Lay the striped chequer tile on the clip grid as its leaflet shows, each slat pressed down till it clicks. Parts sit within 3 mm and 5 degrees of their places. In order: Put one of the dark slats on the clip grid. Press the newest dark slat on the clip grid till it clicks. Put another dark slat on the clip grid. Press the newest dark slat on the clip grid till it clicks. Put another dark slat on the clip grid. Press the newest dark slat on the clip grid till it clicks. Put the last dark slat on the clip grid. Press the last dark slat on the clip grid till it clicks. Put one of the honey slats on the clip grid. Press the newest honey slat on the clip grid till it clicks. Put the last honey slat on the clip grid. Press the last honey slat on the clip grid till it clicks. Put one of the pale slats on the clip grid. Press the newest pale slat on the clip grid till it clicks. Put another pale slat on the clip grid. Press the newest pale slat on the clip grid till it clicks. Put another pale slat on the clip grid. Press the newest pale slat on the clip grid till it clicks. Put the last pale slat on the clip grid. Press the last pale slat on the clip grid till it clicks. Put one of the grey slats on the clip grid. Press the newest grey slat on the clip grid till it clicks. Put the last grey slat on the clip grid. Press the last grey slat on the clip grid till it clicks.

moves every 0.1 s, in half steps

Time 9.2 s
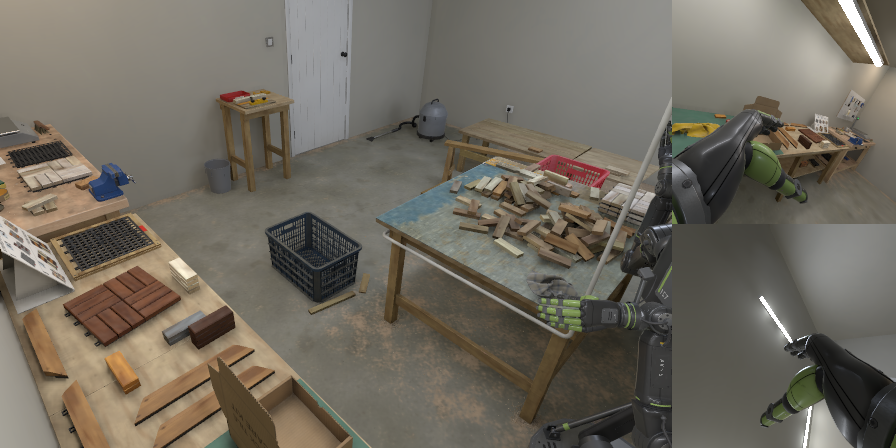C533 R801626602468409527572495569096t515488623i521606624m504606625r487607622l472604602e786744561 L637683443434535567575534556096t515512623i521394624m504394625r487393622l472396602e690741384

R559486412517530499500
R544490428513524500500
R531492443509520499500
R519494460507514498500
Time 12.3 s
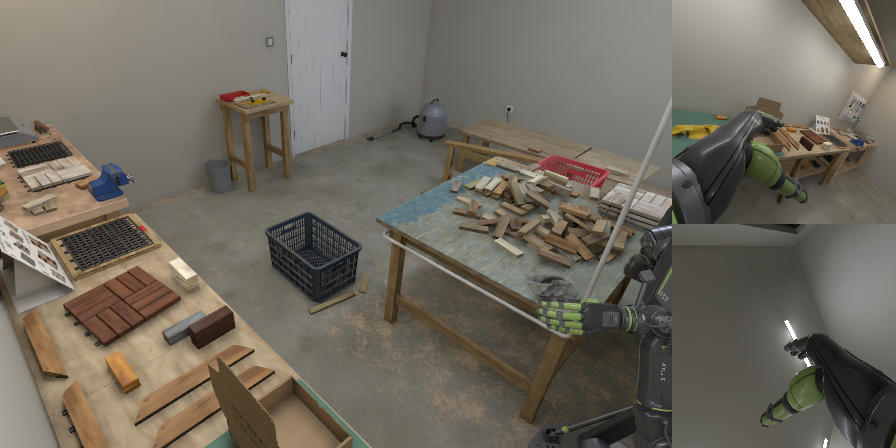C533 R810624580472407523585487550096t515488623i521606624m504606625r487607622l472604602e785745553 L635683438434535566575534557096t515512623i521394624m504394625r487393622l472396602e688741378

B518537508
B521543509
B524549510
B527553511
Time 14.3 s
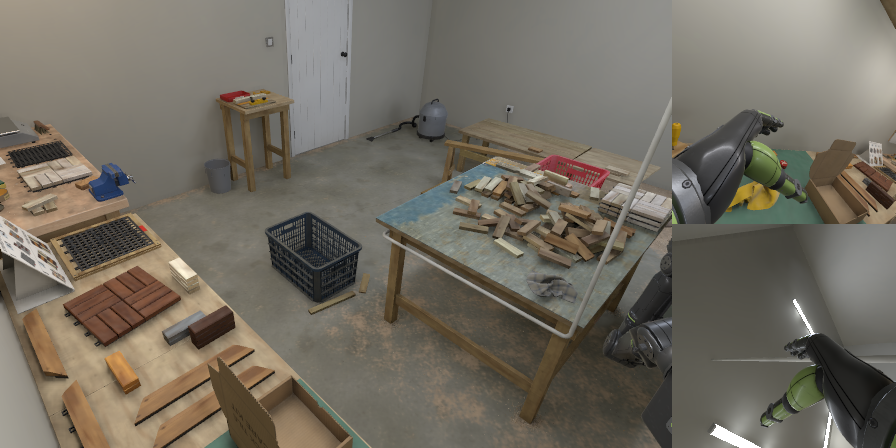C533 R735623488469407518577486562096t515488623i521606624m504606625r487607622l472604602e715745460 L582684322425535556566533567096t515512623i521394624m504394625r487393622l472396602e644740273

B502497501
B503494501
B505491502
B506489503
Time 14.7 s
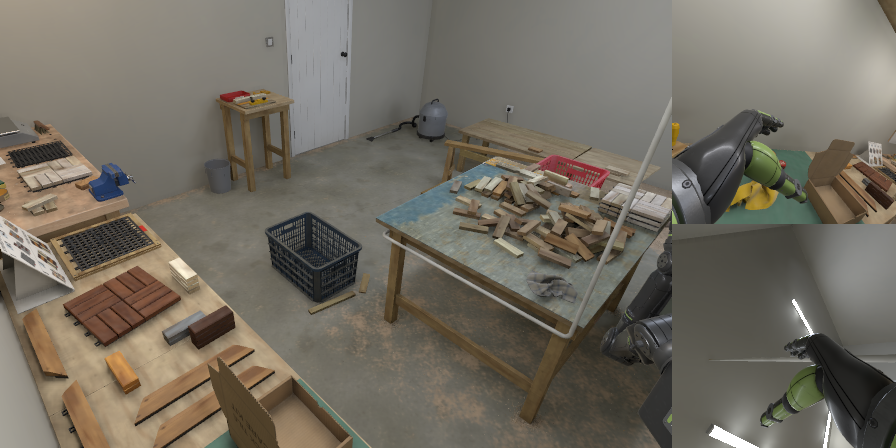C533 R734624492469407519577487562096t515488623i521606624m504606625r487607622l472604602e713745462 L582683325425535556566534567096t515512623i521394624m504394625r487393622l472396602e643740275

B508486504
B510483504
B512480505
B514477506
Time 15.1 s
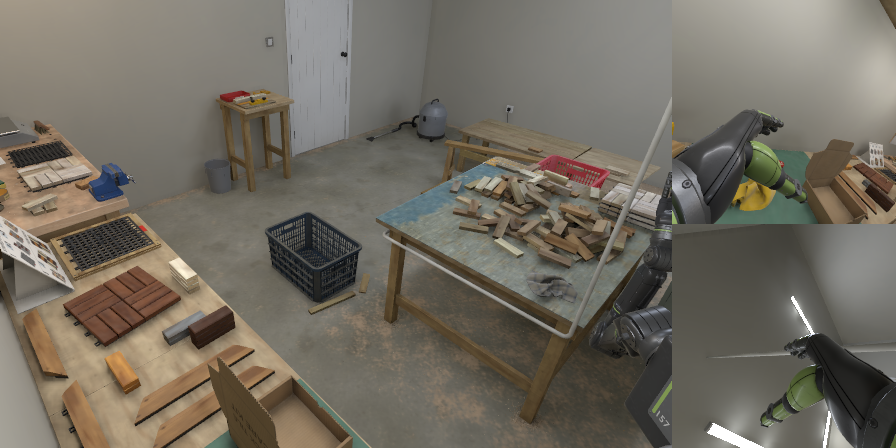C533 R728624498468407518576487563096t515488623i521606624m504606625r487607622l472604602e708745469 L578683330424535555565534568096t515512623i521394624m504394625r487393622l472396602e640740281

B516474507
B517471508
B518468508
B520466509
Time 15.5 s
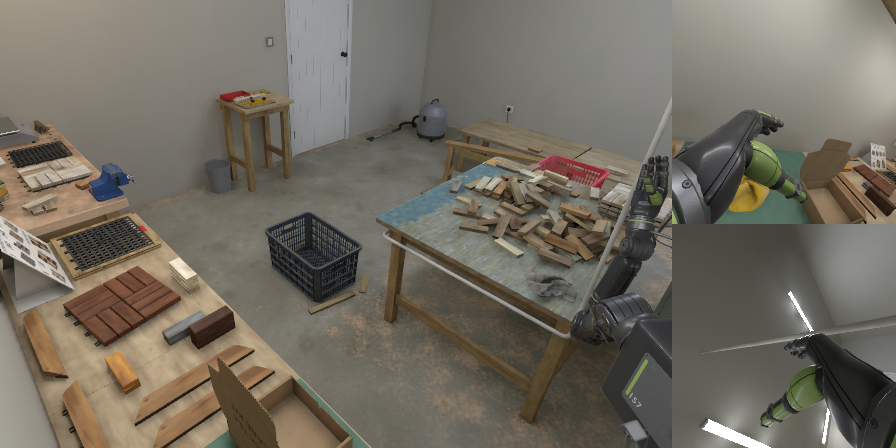C533 R718624509468407518575486565096t515488623i521606624m504606625r487607622l472604602e697745481 L571683338423535553563534570096t515512623i521394624m504394625r487393622l472396602e634740292

B521464510
B523461510
B524458510
B526456511
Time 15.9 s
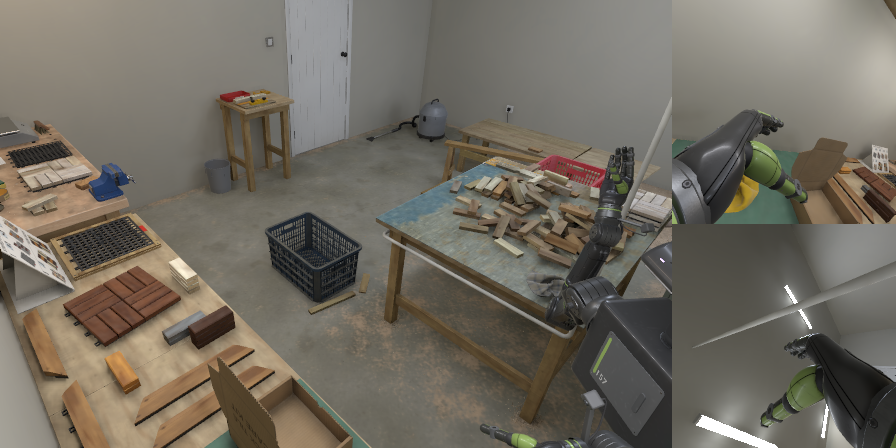C533 R702624528468407516573487567096t515488623i521606624m504606625r487607622l472604602e683745498 L561683352421535551561534572096t515512623i521394624m504394625r487393622l472396602e626740307

B527454512
B529452513
B530450513
B531448514
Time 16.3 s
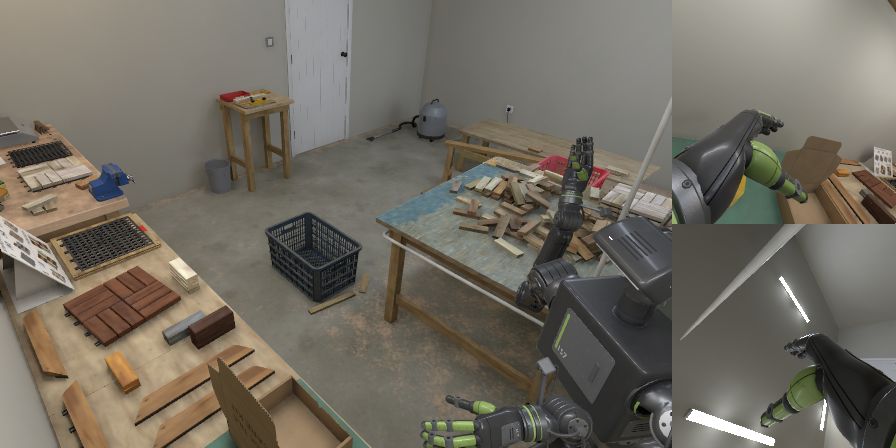C533 R683624549467407515570487570096t515488623i521606624m504606625r487607622l472604602e665745517 L548683367419535548558534574096t515512623i521394624m504394625r487393622l472396602e615740324

B532446514
B533444514
B534443515
B534442516
